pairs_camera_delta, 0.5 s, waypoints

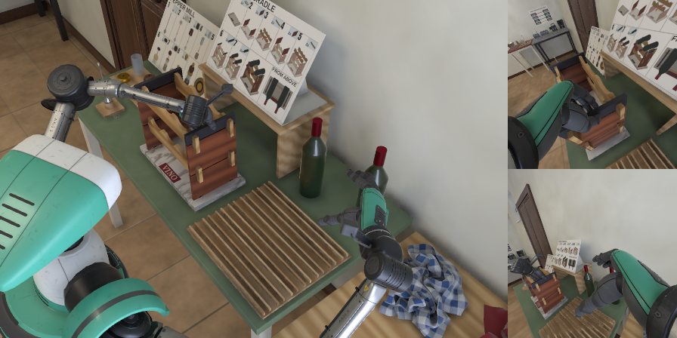R 168 58 1029, -52 -11 85, 54 -81 23, 96, tips 15 -12 123, 21 106 124, 4 106 125, -13 107 122, -28 104 102. L -126 -133 1475, 31 46 83, 50 67 -56, 12, tips 16 -32 124, 21 -60 126, 4 -58 125, -13 -55 122, -27 -56 110. Base. Camera 2087, 0 -70 -71

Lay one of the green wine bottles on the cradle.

R: position x=+0 y=+0 z=+0 thumb thumb_x=+0 thumb_y=+0 thumb_z=+0 | L: position x=-9 y=-36 z=-20 rotation rx=+0.5 ry=+0.0 rz=+0.0 grip=+9 thumb thumb_x=-1 thumb_y=+3 thumb_z=+0 index index_x=+0 index_y=-5 index_z=+0 middle middle_x=+0 middle_y=-6 middle_z=+0 ring ring_x=+0 ring_y=-9 ring_z=+0 little little_x=+0 little_y=-10 little_z=+0 | base forward=+0 left=+0 turn_left=+0.0
